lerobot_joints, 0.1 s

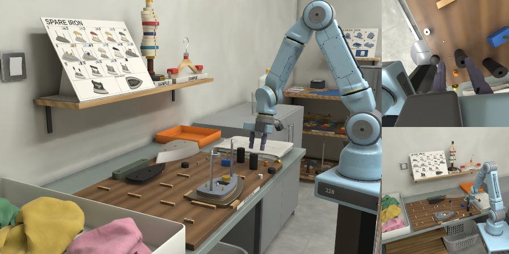R joints 77 21 6 137 24 26 -113, 216 -313 114, 24 4 -97, 11 -99 -1, 35. Torso joints 526. Base. Camera 1424 517 513, -69 -69 -22, -70 71 0
{"j1.pos": 76.6, "j2.pos": 20.6, "j3.pos": 6.5, "j4.pos": 136.9, "j5.pos": 24.4, "j6.pos": 26.4, "j7.pos": -112.5, "grip.pos": 49, "t1.pos": 526.4, "forward.pos": 0.0, "left.pos": 0.0, "turn_left.pos": 0.0}

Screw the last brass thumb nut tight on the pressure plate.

{"j1.pos": 90.6, "j2.pos": 22.8, "j3.pos": 12.4, "j4.pos": 139.7, "j5.pos": 31.1, "j6.pos": 24.2, "j7.pos": -126.5, "grip.pos": 49, "t1.pos": 526.4, "forward.pos": -0.2, "left.pos": -0.1, "turn_left.pos": 0.0}
